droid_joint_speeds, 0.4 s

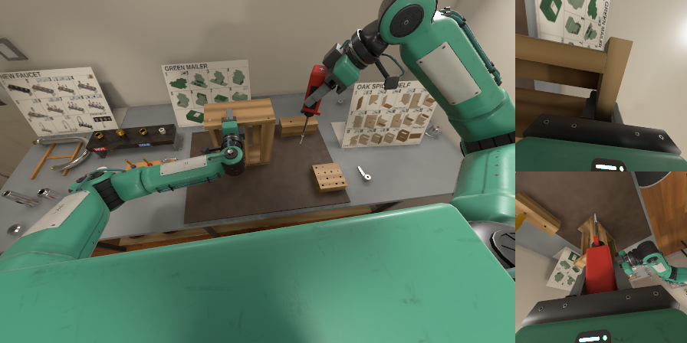R joints 67 57 -42 123 94 -90 2, 509 -215 418, 25 44 -86, -87 49 0, 42. L joints 55 23 -85 111 -33 -85 -3, 638 14 276, 100 -1 0, 0 0 100, 18. Torso joints 786. Base. Head -9 58. Camera 125 -12 702, 52 -8 -85, -15 -99 0

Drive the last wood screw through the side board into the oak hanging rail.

[0.50, -0.62, -0.22, -0.43, -0.32, -0.27, 0.63, 0.71, 0.00, 0.00, 0.00, 0.00, 0.00, 0.00, 0.00, 1.00, 0.000, 0.000, 0.000, 0.000, 0.00, 0.00]
